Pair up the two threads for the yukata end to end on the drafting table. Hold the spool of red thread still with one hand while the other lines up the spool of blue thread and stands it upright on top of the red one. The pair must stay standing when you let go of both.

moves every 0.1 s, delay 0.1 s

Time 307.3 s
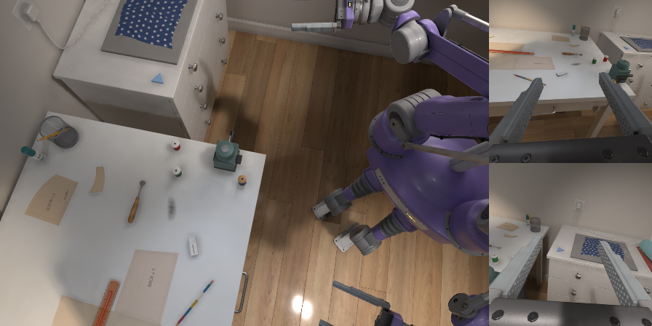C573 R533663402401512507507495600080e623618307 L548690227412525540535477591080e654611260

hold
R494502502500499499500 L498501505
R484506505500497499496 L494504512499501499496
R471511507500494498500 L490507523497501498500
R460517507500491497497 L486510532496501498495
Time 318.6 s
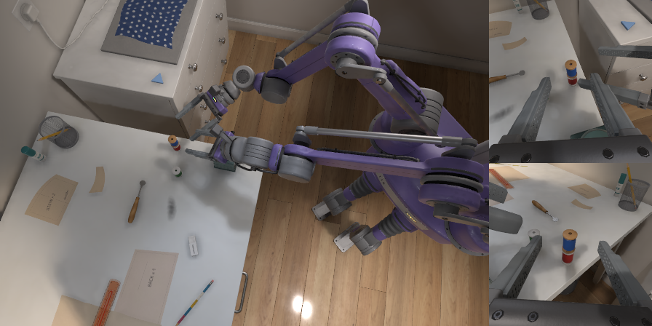C573 R454731349421534449445500584080e558637357 L463719334424556534540500592056e600644284

hold
hold
hold
hold
hold
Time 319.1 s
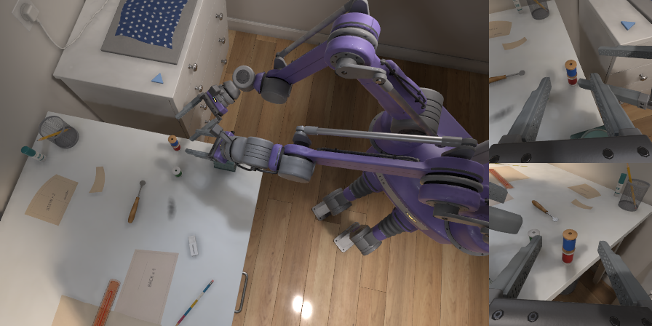C573 R454731349421534449445500584080e558637357 L463719334424556534540500592056e600644284

done
